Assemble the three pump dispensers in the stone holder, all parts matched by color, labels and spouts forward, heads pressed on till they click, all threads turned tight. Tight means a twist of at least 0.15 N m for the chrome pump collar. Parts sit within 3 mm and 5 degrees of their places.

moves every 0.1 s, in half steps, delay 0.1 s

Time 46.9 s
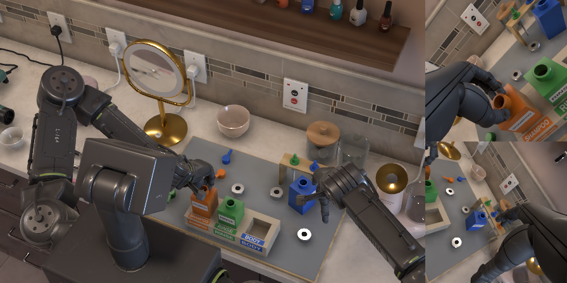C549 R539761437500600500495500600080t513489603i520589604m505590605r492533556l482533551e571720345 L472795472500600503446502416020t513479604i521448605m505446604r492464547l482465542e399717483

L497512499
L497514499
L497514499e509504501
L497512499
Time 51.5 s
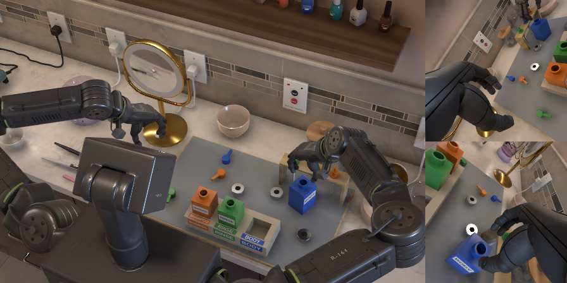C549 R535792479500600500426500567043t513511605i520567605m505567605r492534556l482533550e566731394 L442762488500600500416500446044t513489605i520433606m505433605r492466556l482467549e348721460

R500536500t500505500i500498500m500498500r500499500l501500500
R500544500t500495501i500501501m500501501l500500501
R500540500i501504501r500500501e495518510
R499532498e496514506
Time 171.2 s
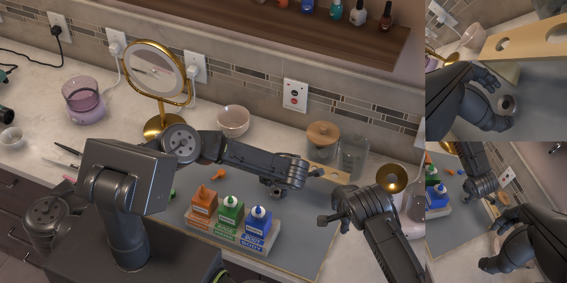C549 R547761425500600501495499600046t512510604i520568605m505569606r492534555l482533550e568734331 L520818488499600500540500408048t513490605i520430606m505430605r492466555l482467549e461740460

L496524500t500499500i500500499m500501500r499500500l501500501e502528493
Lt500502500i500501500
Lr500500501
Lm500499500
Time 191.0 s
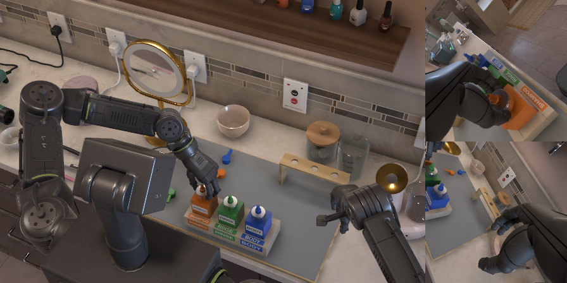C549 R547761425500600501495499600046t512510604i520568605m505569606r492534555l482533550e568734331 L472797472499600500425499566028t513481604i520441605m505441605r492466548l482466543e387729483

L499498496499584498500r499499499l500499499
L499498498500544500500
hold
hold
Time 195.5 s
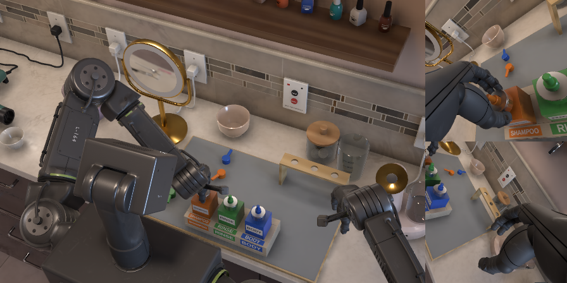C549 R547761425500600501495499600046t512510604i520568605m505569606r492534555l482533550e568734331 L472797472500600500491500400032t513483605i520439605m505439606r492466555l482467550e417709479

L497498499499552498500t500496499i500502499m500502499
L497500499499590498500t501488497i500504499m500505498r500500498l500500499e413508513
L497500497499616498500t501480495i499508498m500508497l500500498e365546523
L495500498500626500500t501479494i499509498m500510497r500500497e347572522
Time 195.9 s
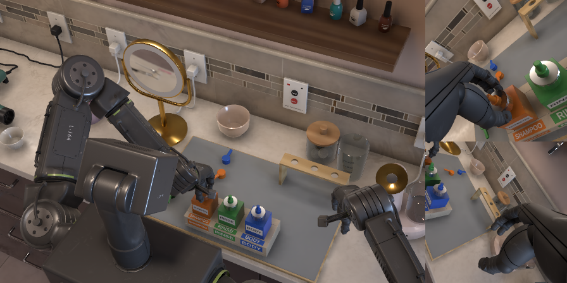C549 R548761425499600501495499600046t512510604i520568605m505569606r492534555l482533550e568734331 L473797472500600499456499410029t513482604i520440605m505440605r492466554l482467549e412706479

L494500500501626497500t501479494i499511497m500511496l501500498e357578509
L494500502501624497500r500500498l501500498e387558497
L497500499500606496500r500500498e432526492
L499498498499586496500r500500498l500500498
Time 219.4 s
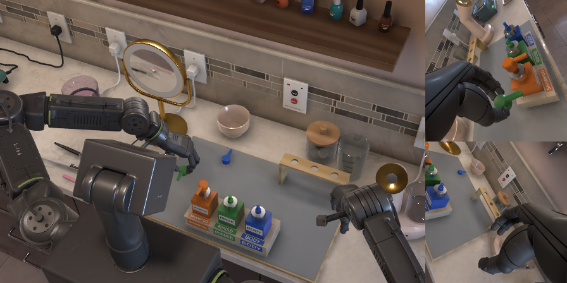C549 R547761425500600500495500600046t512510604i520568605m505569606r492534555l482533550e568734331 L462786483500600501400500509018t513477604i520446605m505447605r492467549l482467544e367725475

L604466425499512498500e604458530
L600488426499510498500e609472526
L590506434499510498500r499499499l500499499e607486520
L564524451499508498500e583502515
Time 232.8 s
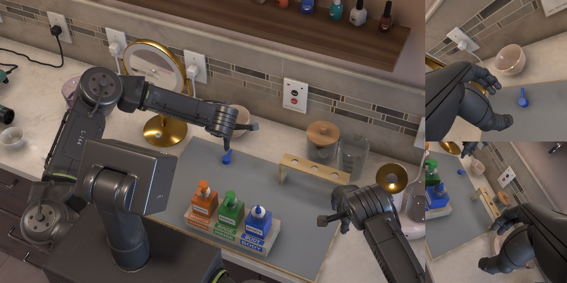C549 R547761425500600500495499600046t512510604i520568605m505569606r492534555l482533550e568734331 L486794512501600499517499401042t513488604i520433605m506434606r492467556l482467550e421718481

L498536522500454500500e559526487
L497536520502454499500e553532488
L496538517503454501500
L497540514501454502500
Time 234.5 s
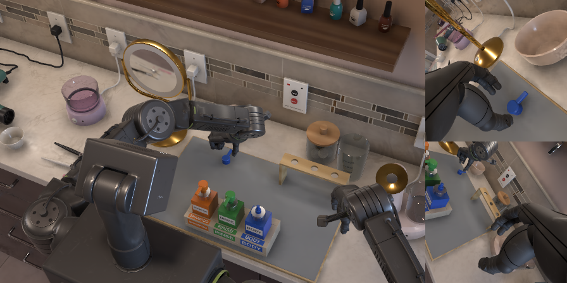C549 R548761425500600501495499600046t512510604i520568605m505569606r492534555l482533550e568734331 L486812520500600500579500439041t513487604i520433605m506434606r492467556l482467550e446733472

L497552499t500497500i500501500m500502500r500499500l501500500e501558497
L496550500t500503501i500500501e503556497
L496532500i501498501r500500501l500500501
L497516497
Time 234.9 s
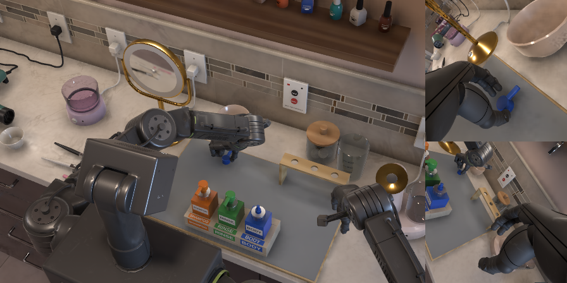C549 R548761425500600501495499600046t512510604i520568605m505569606r492534555l482533550e568734331 L486821520500600500579500439033t513482604i520436605m505437605r492466556l482467549e446741472

Lt500502500
hold
hold
Lt500496500i500504500m500503500
Lt500494500i500506500m500505500
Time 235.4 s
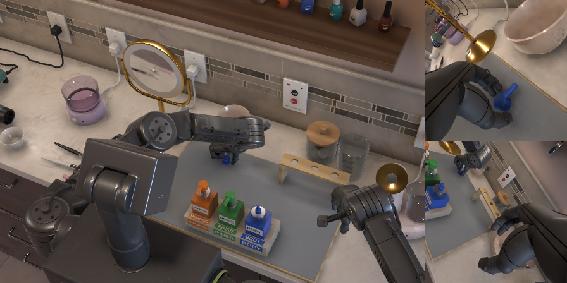C549 R547761425500600501495499600046t512510604i520568605m505569606r492534555l482533550e568734331 L486822520500600500579500439036t513485605i520436606m506437605r492466556l482467550e446743472

Li500506500m500505500
Lt500495500i500506500m500505500
Lt500495500i500506500m500505500
Lt500495500i500507500m500505500
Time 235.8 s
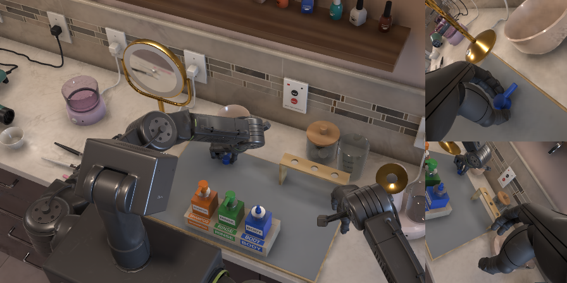C549 R547761425500600501495499600046t512510604i520568605m505569606r492534555l482533550e568734331 L486822520500600500579500439024t513479605i520443606m505442605r492466556l482467550e446743472

Lt500498500m500505500
Lt500497499i499503499m500501499
Lt501491498i499504499m500502499r500500499l500500499
Lt501486496i499505498m500503498r500500497l500500498
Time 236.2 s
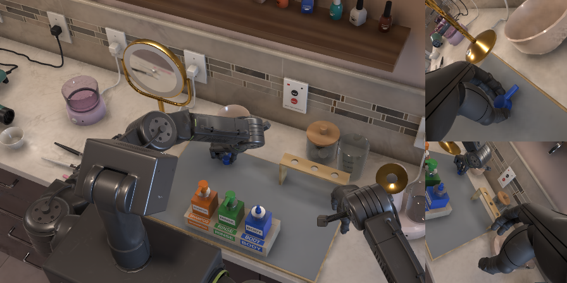C549 R547761425500600501495499600046t512510604i520568605m505569606r492534555l482533550e568734331 L486822520500600500579500439019t512478605i521447606m506446606r492466556l482467550e446743472

L497496499t502485496i499506498m499505498l501500498
L497486499500504500500i498508497m499506498l501499498
L496472500500510500500r500500498l501499498
L497462499500520500500r500500498
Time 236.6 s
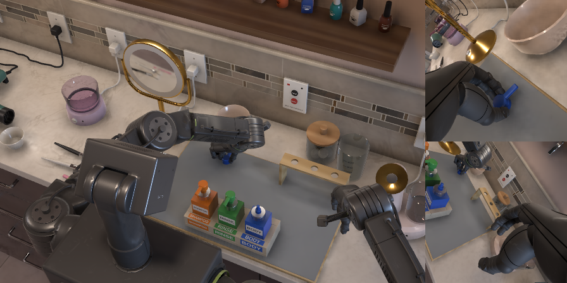C549 R548761425500600501495499600046t512510604i520568605m505569606r492534555l482533550e568734331 L486821520500600500579500439017t512476604i520447606m505446605r492466553l483467548e446742472

L497458497500530500500r500500498l500500498
L498456494500540500500
L499456492500544500500t501487496i499508498r500500498l500500498
L500456489498546501500
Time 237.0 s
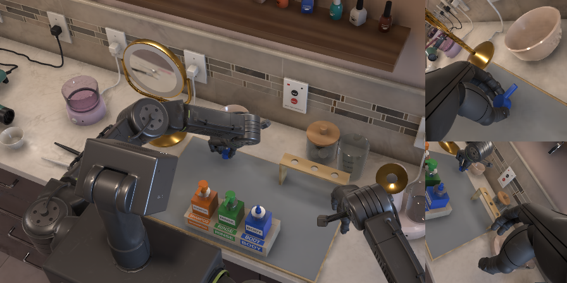C549 R547761425500600501495499600046t512510604i520568605m505569606r492534555l482533550e568734331 L486815520500600501568501426017t513476605i520447606m505446605r492466551l482466546e441734475

L501456487498544501500
L502456484497544499500r500499498l500499499
L502458482499546498500e456464513
L503460480500546500500e454474514
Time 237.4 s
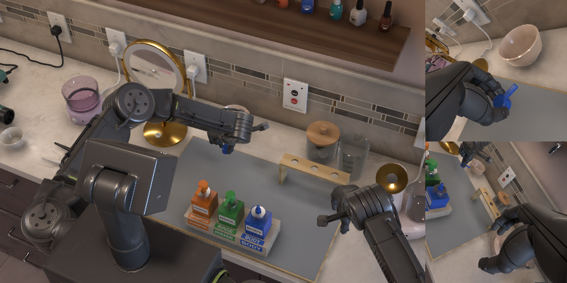C549 R548761425500600501495499600046t512510604i520568605m505569606r492534555l482533550e568734331 L487807518499600500545500411017t512476604i520447606m505446605r492466549l482466544e434724478

L504460477500546500500e450484515
L505462474500544500500r500499499l500499499
L504464473499544498500
L505466470499546498500
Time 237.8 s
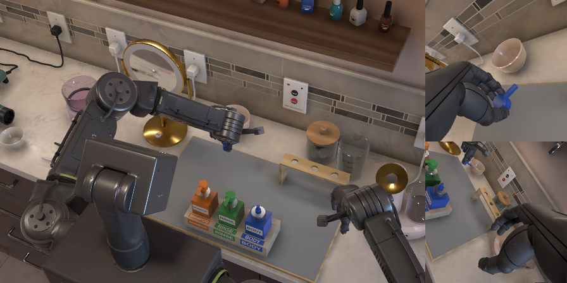C549 R547761425500600501495499600046t512510604i520568605m505569606r492534555l482533550e568734331 L488800514499600500518500402017t512476604i520447606m505446605r492465548l482465543e426720480

L505468470500546500500
L506470467500546500500
L508470467498544501500
L508472465498544501500e473476498
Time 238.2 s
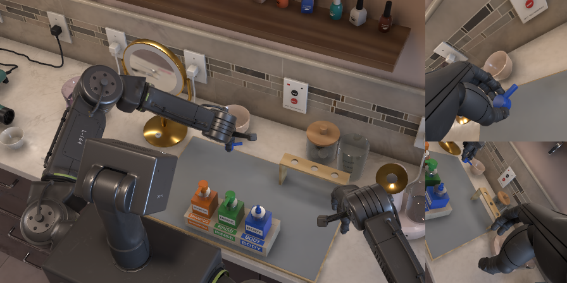C549 R547761425500600501495499600046t512510604i520568605m505569606r492534555l482533550e568734331 L489795509500600501490500401017t512476604i520447606m505446605r492464547l482465543e419715481

L507474463497544499500e475478497
L507476463499546498500
L509478462499546498500
L509478462500546500500
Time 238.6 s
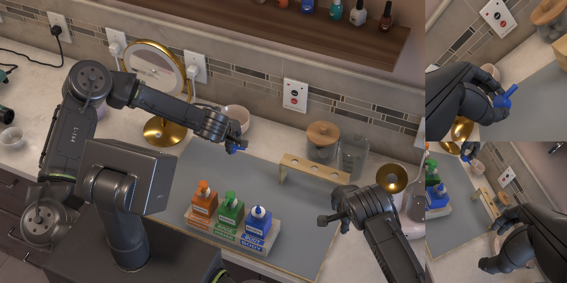C549 R548761425500600501495499600046t512510604i520568605m505569606r492534555l482533550e568734331 L491790502500600500463500407017t512476604i520447606m505446605r492464547l482465543e414711480

L508480460500546500500
L510482460500546500500
L510482460499544498500e486488497
L510484460497544499500e490486495
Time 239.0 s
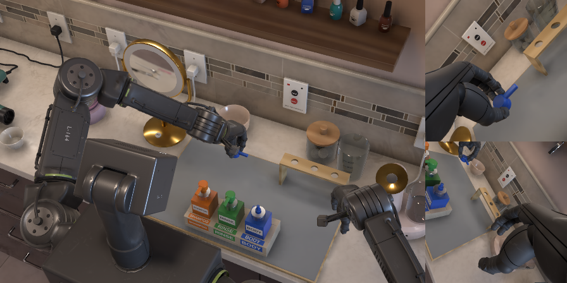C549 R547761425500600501495499600046t512510604i520568605m505569606r492534555l482533550e568734331 L493787495499600501438500421017t512476604i520447606m505446605r492464547l482465543e410709480

L509484458498546501500
L509486458500546500500
L509486458500546500500
L509488458499544498500
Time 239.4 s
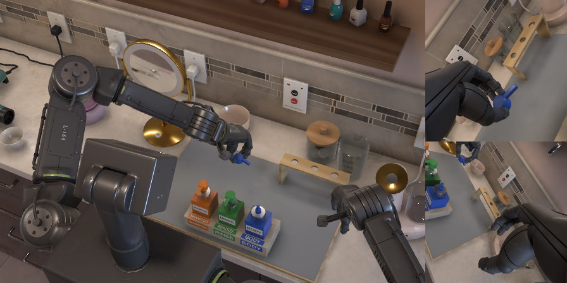C549 R547761425500600501495499600046t512510604i520568605m505569606r492534555l482533550e568734331 L496784488499600500419500441017t512476604i520447606m505446605r492464547l482465543e408707479

L509490458499546498500
L511490457499546498500e503494497
L511492457498546501500e507494497
L511492457498544501500e508498499
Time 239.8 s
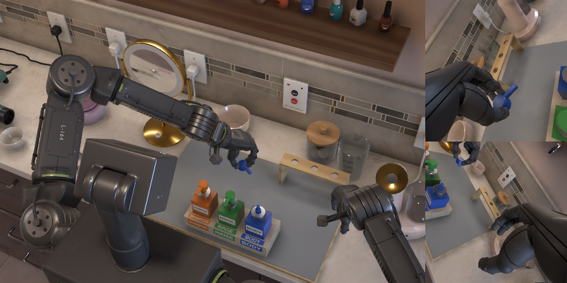C549 R547761425500600501495499600046t512510604i520568605m505569606r492534555l482533550e568734331 L498782481500600500406500466017t512476604i520447606m505446605r492464547l482465543e408706479

L509492458500544500500
L508494456499546498500
L508496456499546498500
L511496457499546498500
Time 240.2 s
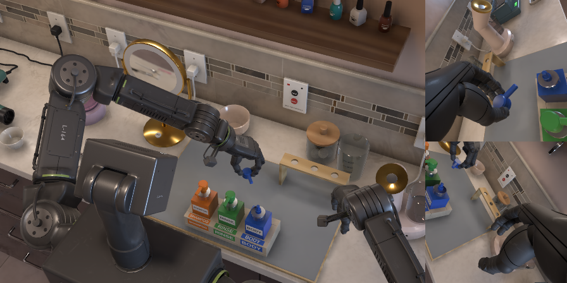C549 R548761425500600501495499600046t512510604i520568605m505569606r492534555l482533550e568734331 L500781473499600500400499493017t512476604i520447606m505446605r492464547l482465543e409707479

L511496457500546500500
L511498457500546500500
L510500455500546500500
L508502456500546500500
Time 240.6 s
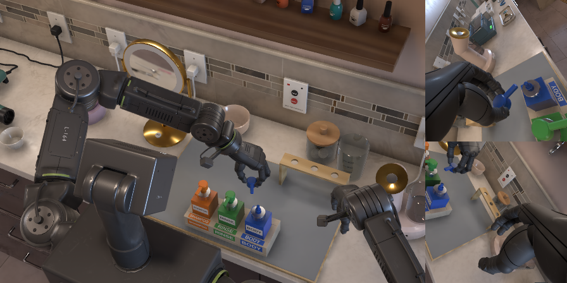C549 R547761425500600501495499600046t512510604i520568605m505569606r492534555l482533550e568734331 L503780466500600500402499521017t512476604i520447606m505446605r492464547l482465543e410713481

L509504458500546500500e526540507
L508506460499542498500e527534504
L508508465499538498500
L504514473499530498500t500487497i499509497
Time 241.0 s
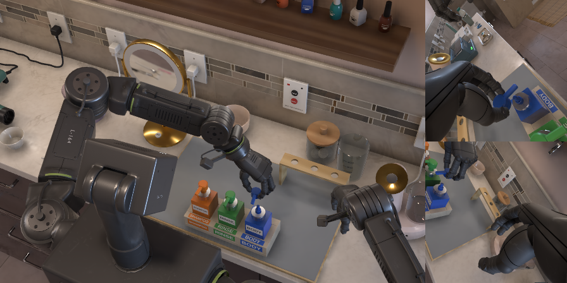C549 R547761425500600501495499600046t512510604i520568605m505569606r492534555l482533550e568734331 L505781458500600500412499547017t512476604i520447606m505446605r492464547l482465543e414720483

L502516484500520500500
L499512492
L497506497500504500500
hold
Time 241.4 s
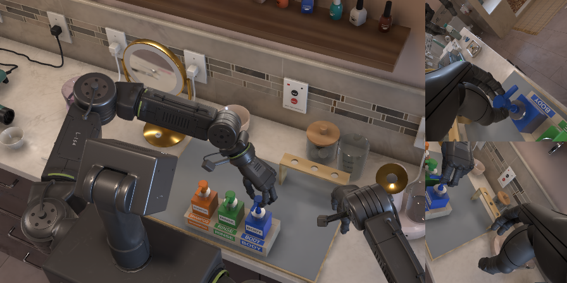C549 R548761425500600501495499600046t512510604i520568605m505569606r492534555l482533550e568734331 L506784455500600500420500559017t511477605i521448606m505446605r492464547l482465543e417724483

hold
L497498499
Lt503487496i498507498
L497500499500494500500
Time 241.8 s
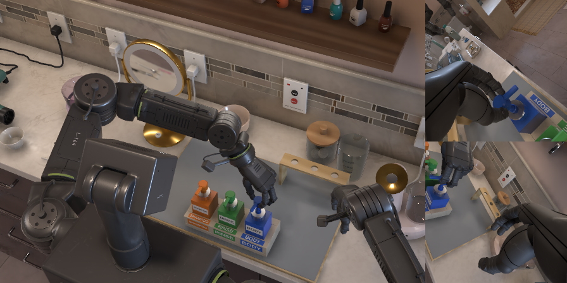C549 R547761425500600501495499600046t512510604i520568605m505569606r492534555l482533550e568734331 L506784455500600500420500560017t511477605i521448605m505446605r492464547l482465543e417724483

L497500499500490500500
L496500500500486500500
L496500500500486500500
L496502500
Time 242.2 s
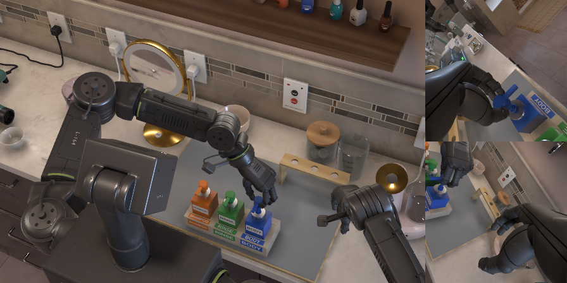C549 R548761425500600501495499600046t512510604i520568605m505569606r492534555l482533550e568734331 L506784455500600500416500555017t512476604i520447606m505446605r492464547l482465543e417723483

L497504499
L497508499
L497510499
L497510499
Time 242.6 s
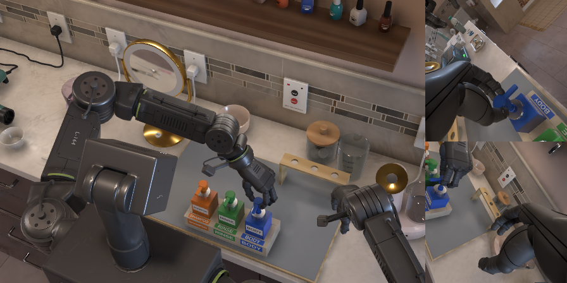C549 R548761425500600501495499600046t512510604i520568605m505569606r492534555l482533550e568734331 L506785455500600500415500553017t512476604i520447606m505446605r492464547l482465543e417723483

L497510499
L497512497
L497512497
L497498499
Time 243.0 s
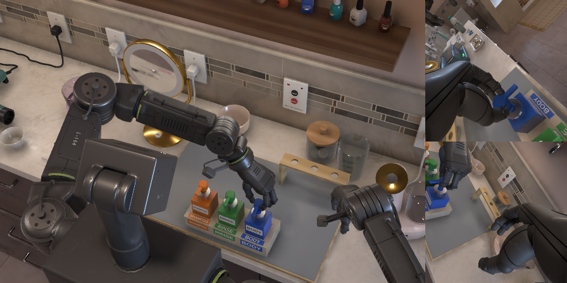C549 R547761425500600501495499600046t512510604i520568605m505569606r492534555l482533550e568734331 L506787455500600500415500553017t512476604i520447606m505446605r492464547l482465543e417724483

hold
hold
hold
hold
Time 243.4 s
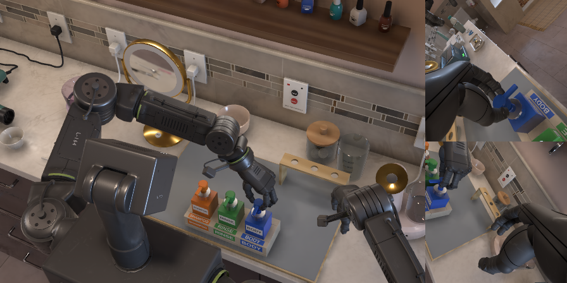C549 R548761425500600500495499600046t512510604i520568605m505569606r492534555l482533550e568734331 L506787455500600500415500553017t512476604i520447606m505446605r492464547l482465543e417724483

hold
Lt502486496i499509497
L496502500t503478492i498513495m500510496l500501501
L496504500t504470488i497517493m500513494
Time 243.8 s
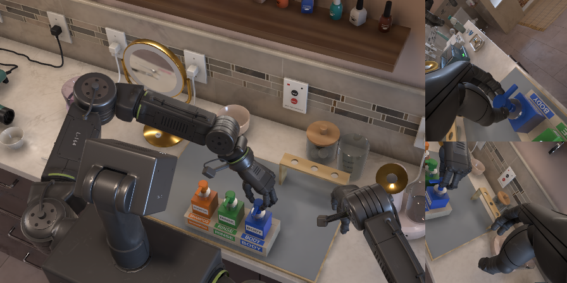C549 R547761425500600501495499600046t512510604i520568605m505569606r492534555l482533550e568734331 L506787455500600500415500553017t512476604i520448606m505446605r492464547l482465543e417724483

L496506500m500513494
L497508499
L497512499l500499499
L497514499
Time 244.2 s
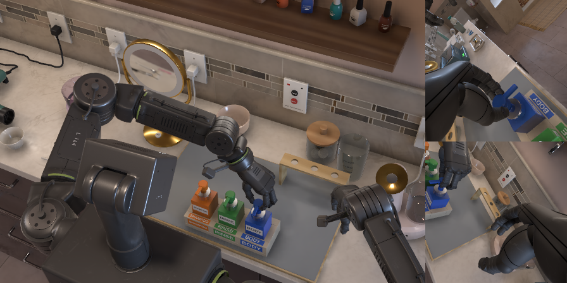C549 R547761425500600501495499600046t512510604i520568605m505569606r492534555l482533550e568734331 L506787455500600500415500553016t512476604i519448605m505447605r492464547l482465543e417724483

L497516499
L496518501
L496520501
L496522501
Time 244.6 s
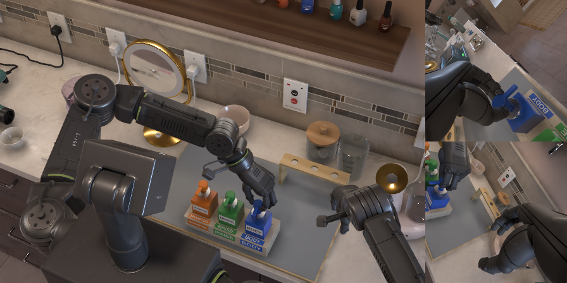C549 R547761425500600501495499600046t512510604i520568605m505569606r492534555l482533550e568734331 L506788455500600500415500553016t512476604i519448605m505447604r492464547l481464543e417725483

hold
hold
hold
L496516501
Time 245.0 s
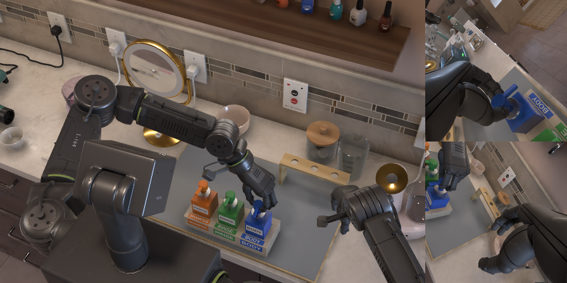C549 R547761425500600501495499600046t512510604i520568605m505569606r492534555l482533550e568734331 L506789455500600500415500553016t512476605i519448605m505448604r492464547l481464543e417725483

hold
Lt504472489i499514495m499511496
L496508501t501487496i500506498m500505498
L496498501t500501500i499500500m501500500
L496494501t500501500i499499500m501499500
Lt500501500i499498500m500498500
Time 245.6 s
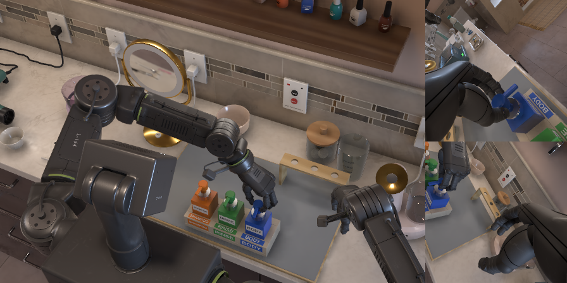C549 R548761425500600500495499600046t512510604i520568605m505569606r492534555l482533550e568734331 L506788455500600500415500553019t512478605i519447605m505447604r492464547l481464543e417725483

Lt500501500i500498500m500498500
L497496497t500503500i500497500m500496500
L497488497t500507500i500491500m500491501r500500501l500501503
L497478499t501505500i501493500r500502505l501502504
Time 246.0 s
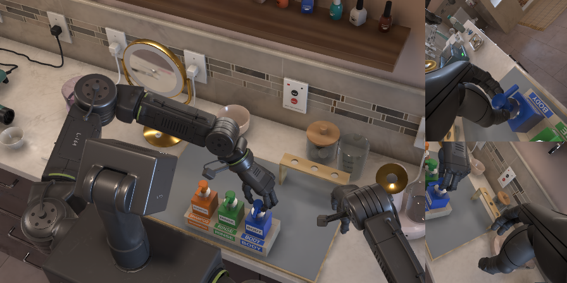C549 R547761425500600501495499600046t512510604i520568605m505569606r492534555l482533550e568734331 L506788455500600500415500553024t512480605i519444605m505443604r492464547l481465543e417725483

L497472499m500496501r500501504l500501503
L497472499l501501504
L497480499r500500502
Ll501501502
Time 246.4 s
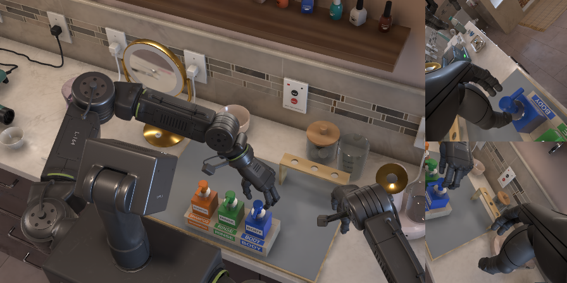C549 R547761425500600501495499600046t512510604i520568605m505569606r492534555l482533550e568734331 L506784455500600500415500553035t513484605i520438605m505437605r492465551l482466547e416723483

Ll500500501
Lr500500502l500500501
hold
Lt500498500i500502500m500501500r500500502l500500501
Lt500494500i500505500m500505500
Li500506500
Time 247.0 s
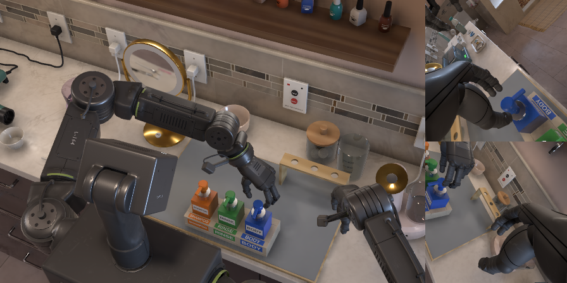C549 R548761425500600501495499600046t512510604i520568605m505569606r492534555l482533550e568734331 L506783455500600500415500553034t513484605i520438605m505438605r492466554l482467550e416723483

Lt500495500i500506500m500505500
Lt500495500i500506500m500505500
Lt500495500i500506500m500505500
Lt500495500i500506500m500505500
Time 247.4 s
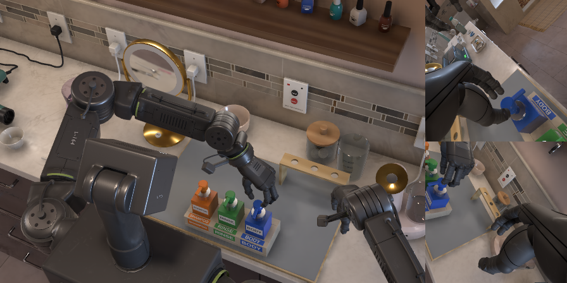C549 R547761425500600501495499600046t512510604i520568605m505569606r492534555l482533550e568734331 L506783455500600500415500553021t513478605i520445606m505444605r492466555l482467550e416723483

Lt500495500i500506500m500505500
Lt500495500m500505500
Lt500497500m500501500
Lt501484495i499508497m499507497r500500499l500500499
